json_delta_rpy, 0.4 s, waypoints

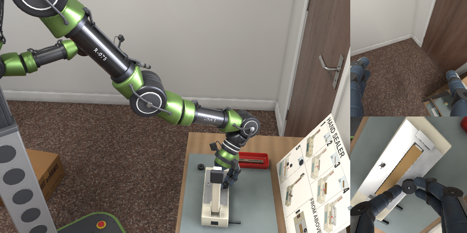R 485 -402 88, 0 0 -100, 100 8 0, 21, tips 0 -20 144, 12 17 146, -12 18 147. L 471 206 300, 78 26 -57, 31 -95 0, 126, tips 0 75 145, 12 -74 147, -12 -74 147. Base. Camera -88 -1039 1010, 41 69 -60, 84 -54 -3

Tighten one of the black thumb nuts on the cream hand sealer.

{"right": {"position": {"x": 0.6, "y": -0.9, "z": 0.0}, "rotation": {"roll": -0.1, "pitch": -0.2, "yaw": 59.3}, "thumb": {"thumb_x": 0.0, "thumb_y": -0.6, "thumb_z": -0.1}, "index": {"index_x": 0.0, "index_y": -0.5, "index_z": -0.3}, "middle": {"middle_x": 0.0, "middle_y": 0.1, "middle_z": -0.2}}, "left": {"rotation": {"roll": 0.0, "pitch": -0.1, "yaw": 0.0}, "index": {"index_x": 0.0, "index_y": -0.1, "index_z": 0.0}}, "base": {"forward": -0.1, "left": 0.1, "turn_left": 0.0}}
